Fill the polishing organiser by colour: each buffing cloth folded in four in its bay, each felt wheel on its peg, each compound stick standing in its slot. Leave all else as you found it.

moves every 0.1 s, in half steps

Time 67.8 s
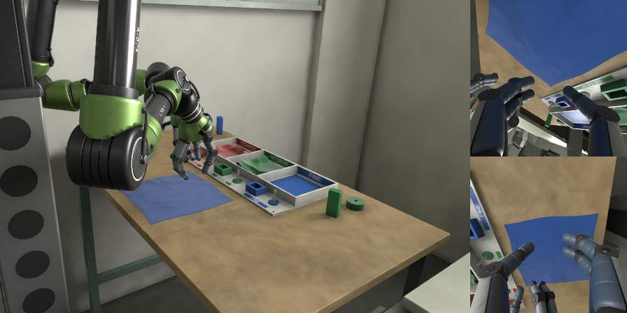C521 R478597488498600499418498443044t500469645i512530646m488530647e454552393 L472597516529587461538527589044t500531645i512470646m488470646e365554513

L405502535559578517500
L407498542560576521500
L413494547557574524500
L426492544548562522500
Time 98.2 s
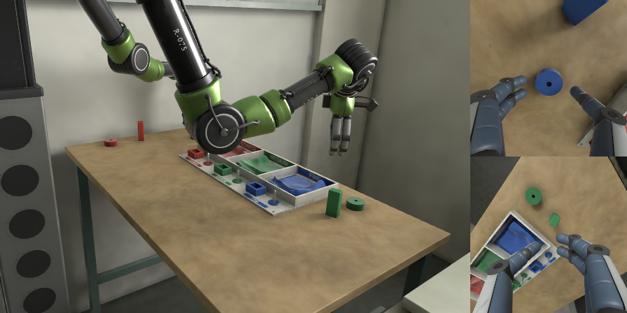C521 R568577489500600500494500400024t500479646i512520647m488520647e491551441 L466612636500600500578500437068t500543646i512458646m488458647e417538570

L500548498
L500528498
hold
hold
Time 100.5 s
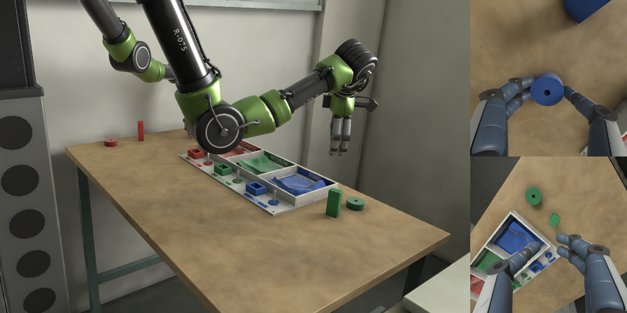C521 R568577489500600500494500400024t500479646i512520647m488520647e491551441 L466616637500600500578500437041t500528645i512471647m488470647e418536572

L513412466
L530418433500502500500
L547444401498504500500
L557474374498506500500
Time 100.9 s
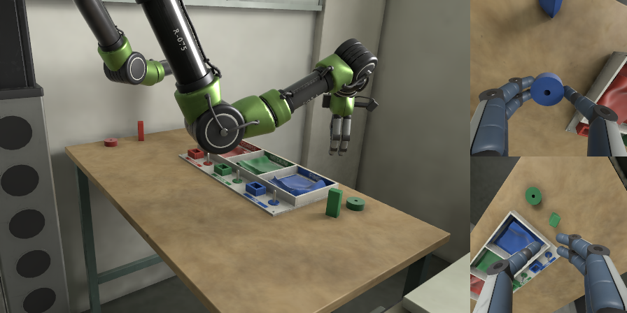C521 R567577489500600500494500400024t500479646i512520647m488520647e491551441 L471604625500600500577500436041t500528645i512471647m488470647e416543562

L564490362498508500500
L565496357500508500500
L565496357500508500500
L565496357500508498500
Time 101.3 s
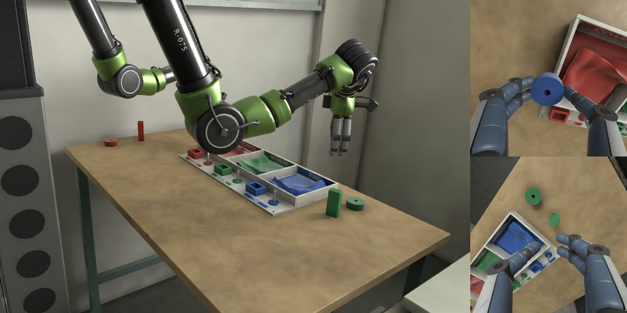C521 R568577489500600500494500400024t500479646i512520647m488520647e491551441 L481603604499600501574501433041t500528645i512471647m488470647e416551547

L566496359498506499500
L566496359498506499500
L566496359498508500500
L564496360500508500500
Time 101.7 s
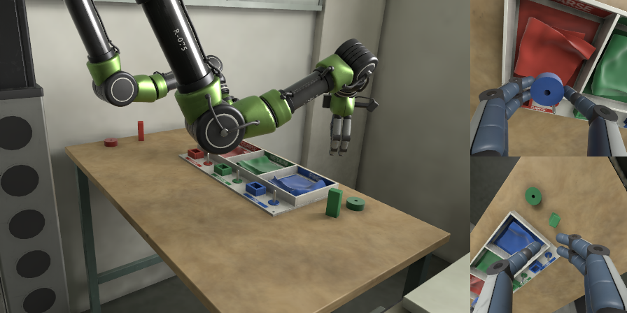C521 R568577489500600500494500400024t500479646i512520647m488520647e491551441 L494603577499600500571501429041t500528645i512471647m488470647e415554536

L564496360500508498500
L564496360500506498500
L564496360498506499500
L566496359498508499500
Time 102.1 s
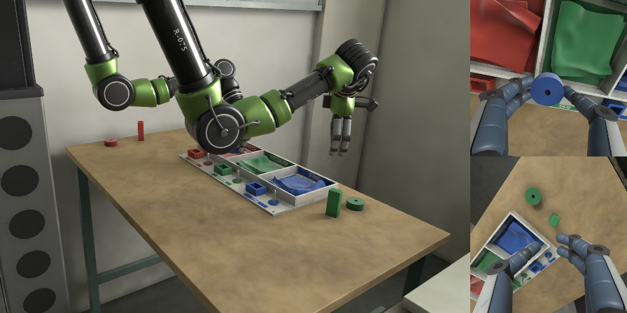C521 R568577489500600500494500400024t500479646i512520647m488520647e491551441 L505602553499600500568501427041t500528645i512471647m488470647e415555528

L566496361498508499500
L566496361500508498500
L564496362500506498500
L564494360500508498500
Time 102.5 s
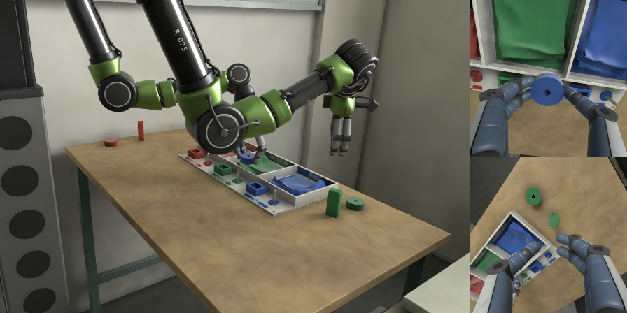C521 R568577489500600500494500400024t500479646i512520647m488520647e491551441 L516602529500600501565501424041t500528645i512471647m488470647e420554523

L564494360
L564494362498508499500
L563496364498508499500
L556494378
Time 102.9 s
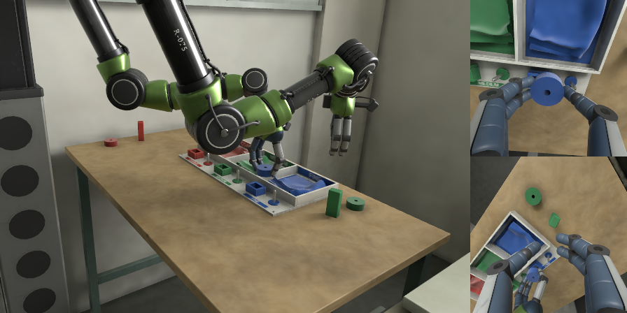C521 R568577489500600500494500400024t500479646i512520647m488520647e491551441 L528602505500600500561500421041t500528645i512471647m488470647e429551518

L543492402500504500500
L528492434500504500500
L515494466
L504498489
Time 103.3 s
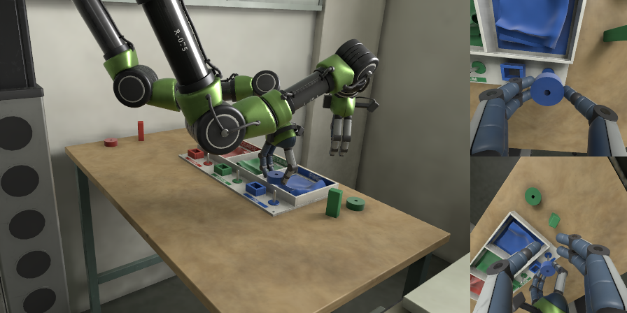C521 R568577489500600500494500400024t500479646i512520647m488520647e491551441 L533601494499600501559501420041t500528645i512471647m488470647e436548514

L498502499
hold
hold
hold
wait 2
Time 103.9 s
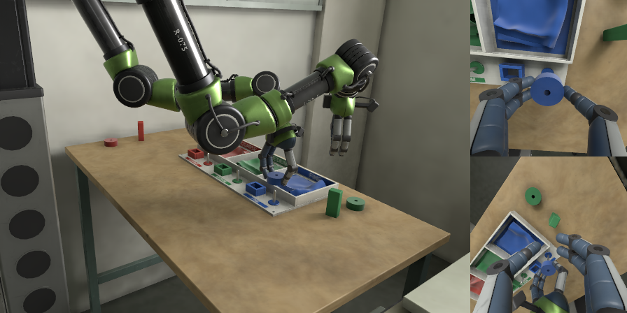C521 R568577489500600500494500400024t500479646i512520647m488520647e491551441 L533601494499600500559500420041t500528645i512471647m488470647e436548514

R496498501 L497498503t500486497i500514497m500514496
R495496503
L497498503
hold
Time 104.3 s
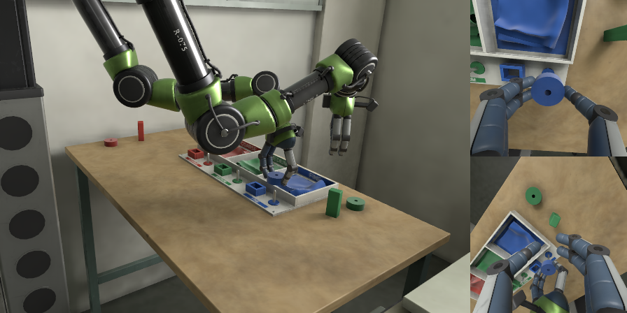C521 R567577489500600500494500400024t500479646i512520647m488520647e491551441 L533601495499600500559500420041t500529645i512472647m488471646e436548514

hold
hold
L496512501501500498500
L494524499503500495500
L494532499
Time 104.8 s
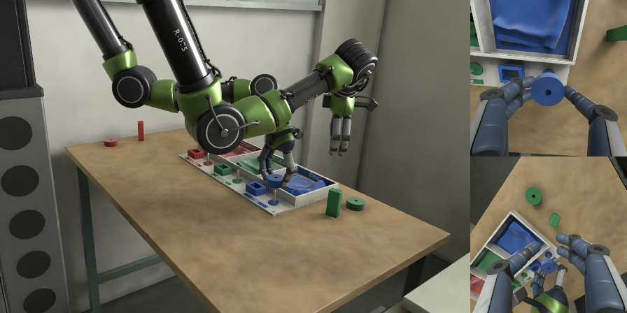C521 R568577489500600500494500400024t500479646i512520647m488520647e491551441 L532603495500600501559501420041t500529645i512472647m488471646e435548514

L496528499
L498528500
L496528501
L498534500
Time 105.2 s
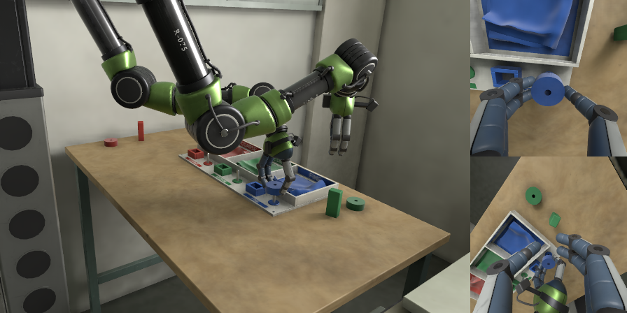C521 R567577489500600500494500400024t500479646i512520647m488520647e491551441 L532609495501600501559500420041t500529645i512472647m488471646e434549514

L498538500
L498540500
L496534501
L496522501
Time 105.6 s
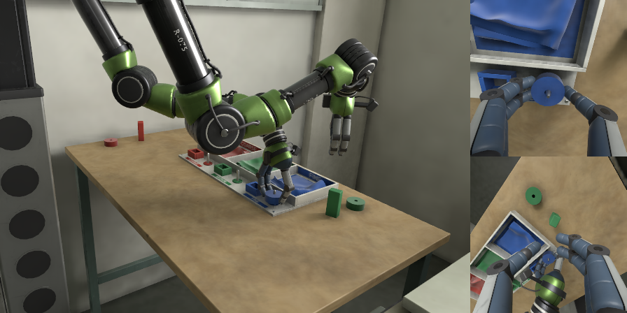C521 R568577489500600500494500400024t500479646i512520647m488520647e491551441 L532616495501600502559500420041t500529645i512472647m488471646e435548513

hold
hold
hold
R510516506500498500500t500492500i500508500m500508500 Lt500492499i500506499m500506499
R527536512500494500500t500484500i500516500m500516500 L498498500t500499500i500501500m500501500
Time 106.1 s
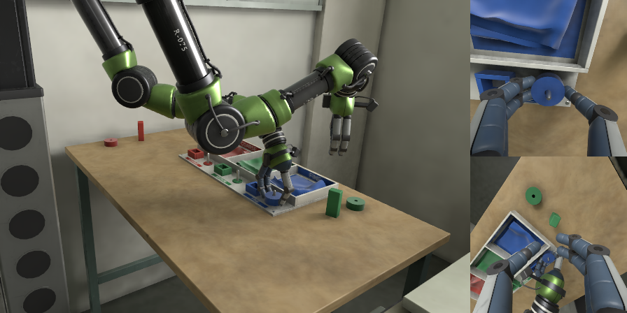C521 R568578489500600500494500400026t500478646i512521647m488521647e491551441 L532616495501600502559500420041t500530646i512472647m488471646e435548514

R550564521500488500500t500479500i500521500m500521500 Lt500501500i500498500m500498500
R568584527500484498500 Lt500502500i500497500m500497500
R580600533501482498500 L498496500t500503500i500496500m500496500
R580602533501482498500 L498490500t500508500i500492500m500492500
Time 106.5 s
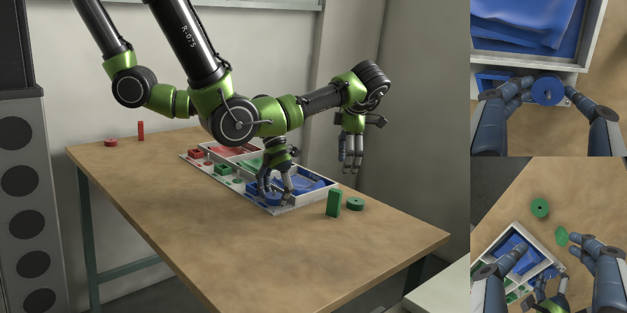C521 R579591493500600500502500400065t500458646i512540647m488540647e499547444 L532616495501600502559500420046t500532646i512469647m488468647e435548513

R568586527501484498500 L498466500m500494500
R552564521501488498500 L496440501t500505500i500495500
R530536514 L487408505500498500500
L470392513
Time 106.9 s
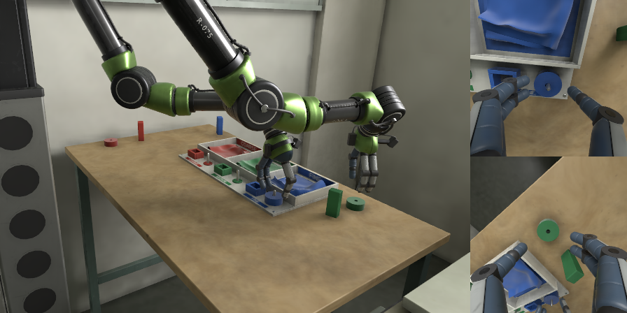C521 R589604497500600500510500400067t500457646i512542647m488541647e510540448 L532608495502600501560500420059t500539646i512462647m488463646e434549514

L433408530500494500500
L396440547500492500500
L370468559500490502500
L359480566499490502500
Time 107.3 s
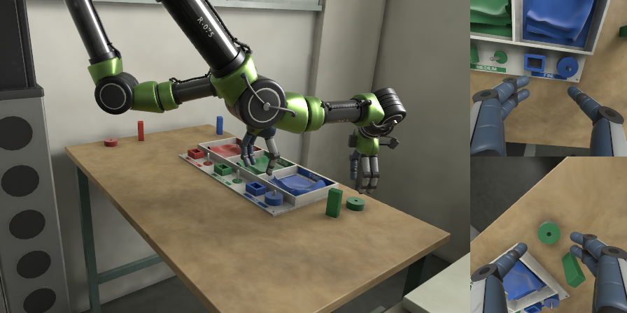C521 R590604497500600500510500400067t500457646i512542647m488541647e511540448 L518595501502600501563500422059t500539646i512462647m488463646e420555516

L357484566499490502500
L357486566499490502500
L357486566500490502500
L357486564499490502500
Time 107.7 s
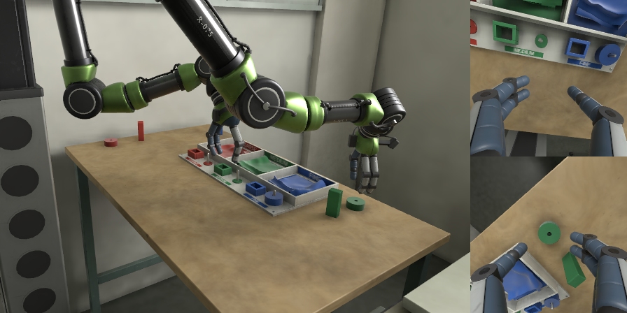C521 R590604498500600500510500400067t500457646i512542647m488541647e511539448 L494593513502600500567499426059t500539646i512462647m488463646e398558517

L359486564499492502500
L366486560499492502500
L389488551500492502500
L415490539
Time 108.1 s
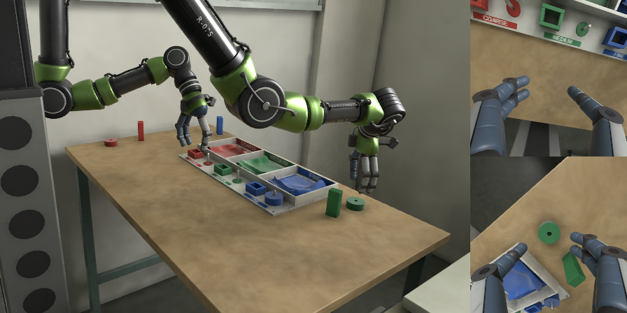C521 R589604498500600500510500400067t500457646i512542647m488541647e511539448 L472590524502600499571498430059t500539646i512462647m488462646e379557512

L448494523
L476500510500498502500
hold
L496502501
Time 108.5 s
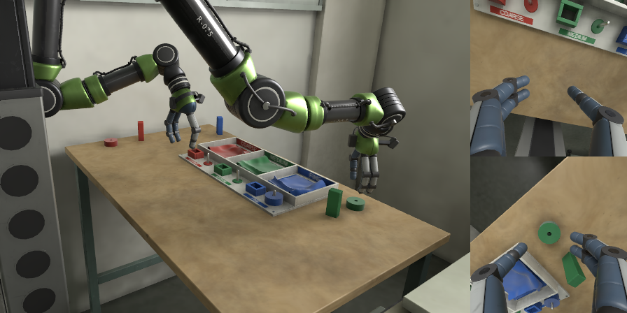C521 R589604498500600500510500400067t500457646i512542647m488541647e511539448 L466590527501600500572499431059t500539646i512462647m488463646e374557509

hold
hold
hold
R496516499500498500500
R498534499
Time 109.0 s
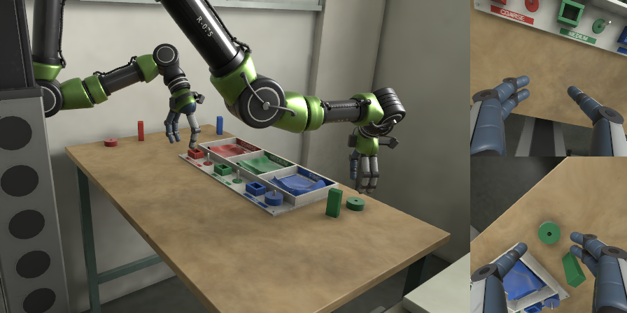C521 R589605498500600500510500401067t500457646i512542647m488541647e511539448 L466590527501600500572499431059t500539646i512462647m488463646e374557509

R498556500498498500500
R498566500
R496564501
R498550499
